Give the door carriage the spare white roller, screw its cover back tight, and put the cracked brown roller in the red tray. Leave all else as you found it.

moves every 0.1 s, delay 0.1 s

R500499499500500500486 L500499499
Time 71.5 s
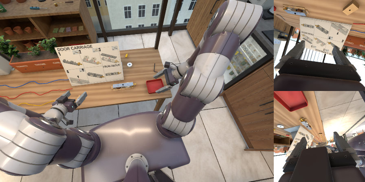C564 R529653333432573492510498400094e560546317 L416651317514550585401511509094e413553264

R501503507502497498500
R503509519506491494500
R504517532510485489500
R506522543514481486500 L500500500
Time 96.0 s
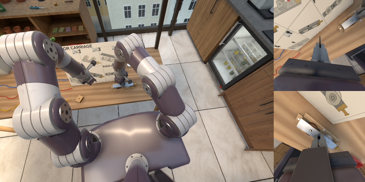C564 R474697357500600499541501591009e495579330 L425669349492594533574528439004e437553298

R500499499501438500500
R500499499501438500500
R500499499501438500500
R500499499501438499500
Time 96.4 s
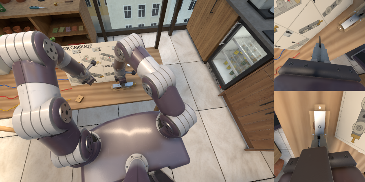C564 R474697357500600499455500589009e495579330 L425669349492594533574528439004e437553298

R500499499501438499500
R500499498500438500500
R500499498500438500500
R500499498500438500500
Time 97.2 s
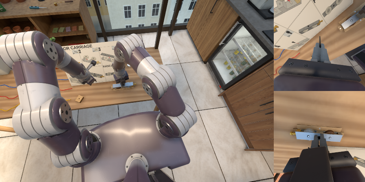C564 R474697357500600500410500456009e495579329 L425669349492594533574528439004e437553298

R501499499500500500500
hold
R501499499500504500510 L501499499
R501499499500525500507
R501499499500548500500
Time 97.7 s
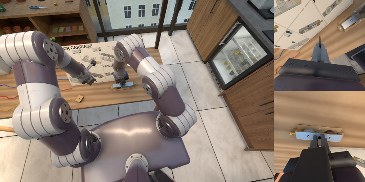C564 R474697357500600500408500461019e496579329 L425669349492594533574528439004e437553298

R500500499500560501500
R500499499500562501500
R501499499500562501500
R501499499499562500500
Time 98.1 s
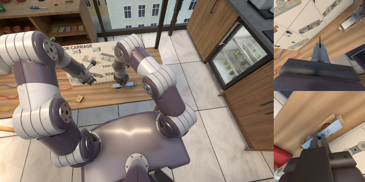C564 R474697357500600500415500553016e496579329 L425669349492594533574528439004e437553298

R501499499499562500500
R500499499500562500500e498500503
R500499499500562500500e498499503 Le500501500
R500500499500562501500
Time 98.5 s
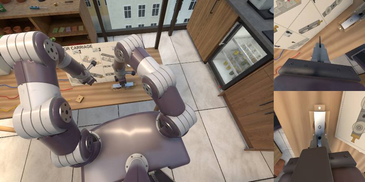C564 R474699357500600500477500597016e495581330 L425670349492594533574528439004e437554299

R501501499500562501500
R501498500500562500500
R501499499499562500500
R501499499499562501500
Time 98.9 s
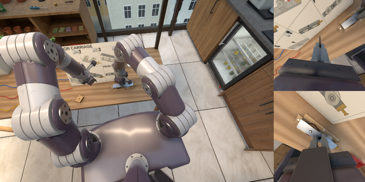C564 R474698357500600500562500579016e495580330 L425669349492594533574528439004e437554298

R501499499500562501500
R501499499500562500500
R500499499500562500500
R500499499500562501500
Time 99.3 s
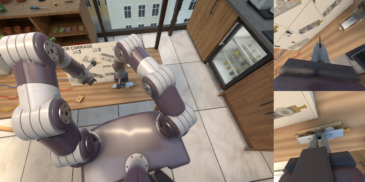C564 R474698357500600500600500501016e495580330 L425669349492594533574528439004e437554298

R501499499500562501500
R501499499500562501500
R501500499500562500500
R501500499500562500500
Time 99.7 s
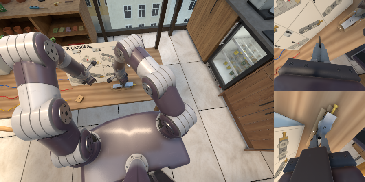C564 R474698357500600500563500422016e495580330 L425669349492594533574528439004e437554298

R501499499500562501500
R501499500500562501500
R501499499500562501500
R500499499500557500500
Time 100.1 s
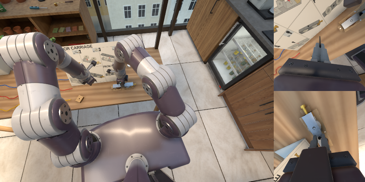C564 R474698357500600500478500402016e495580330 L425669349492594533574528439004e437554298

R500499499500537500500
hold
R501499499500503500500
R501499500500500500500
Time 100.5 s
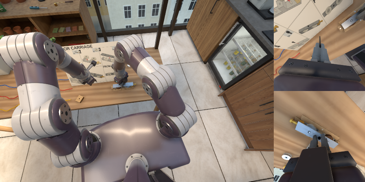C564 R474698357500600500439500421016e495580329 L425669349492594533574528439004e437554298

R501499500500495500484
R501499499500475500500
R501499499500453500500
R501499499500440500500
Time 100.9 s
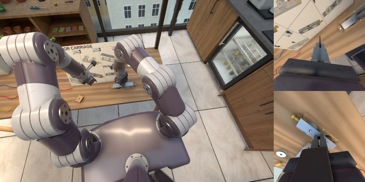C564 R474698357500600500458500409008e495580329 L425669349492594533574528439004e437554298

R501499499501437500500
R501499499501438500500
R501499499500439500500
R501499499500439499500
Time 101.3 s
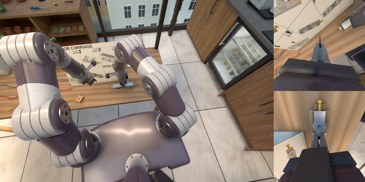C564 R474698357500600500545500411008e496580329 L425669349492594533574528439004e437554298

R501499499501438500500
R501499499501438500500
R500499499500438499500
R500499499500438499500e497500503 Le500501500
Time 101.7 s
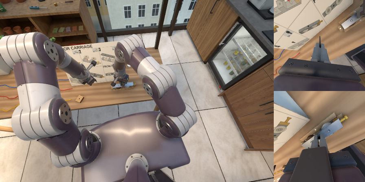C564 R474698357499600500598501479008e496580329 L425669349492594533574528439004e437554298

R500499499500437500500
R500499500500438500500
R500499499501438500500
R500499499501438500500
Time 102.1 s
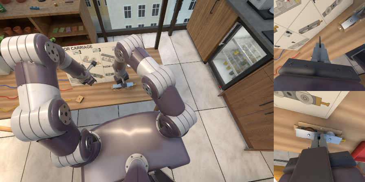C564 R474699357500600499577501563008e495580330 L425670349492594533574528439004e437554298

R500499499501438499500
R500499499501438499500
R500499499501438500500
R500499499500438500500
